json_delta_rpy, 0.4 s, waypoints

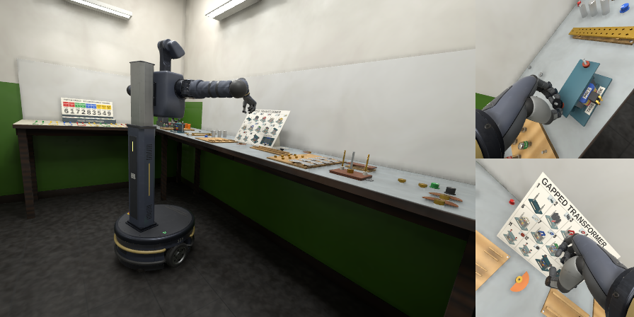R 456 -394 1038, 0 0 -100, 99 -14 0, 14, tips 18 26 106, 17 67 108, 6 43 74, -10 40 66, -22 39 59. L 529 472 928, 1 0 -100, -79 61 -1, 17, tips 15 -32 125, 23 -65 126, 6 -63 125, -10 -42 56, -22 -41 51. Base. Camera -883 -1252 1025, 81 55 -19, 57 -81 8

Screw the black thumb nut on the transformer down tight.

{"right": {"position": {"x": -0.1, "y": -0.6, "z": 0.0}, "grip": 0.14, "index": {"index_x": 0.6, "index_y": -0.9, "index_z": 0.0}, "middle": {"middle_x": 0.0, "middle_y": 0.1, "middle_z": 0.2}, "ring": {"ring_x": 0.0, "ring_y": 0.0, "ring_z": -0.4}, "little": {"little_x": 0.7, "little_y": 0.2, "little_z": 0.0}}, "left": {"position": {"x": -1.1, "y": -2.1, "z": -0.2}, "rotation": {"roll": -0.5, "pitch": 0.1, "yaw": -48.8}, "grip": 0.02, "thumb": {"thumb_x": -1.6, "thumb_y": -10.9, "thumb_z": -4.0}, "index": {"index_x": -0.9, "index_y": 7.0, "index_z": -1.8}, "middle": {"middle_x": 0.2, "middle_y": 5.2, "middle_z": -1.9}, "ring": {"ring_x": -0.1, "ring_y": -2.1, "ring_z": -0.3}, "little": {"little_x": -0.1, "little_y": -1.1, "little_z": -0.3}}}
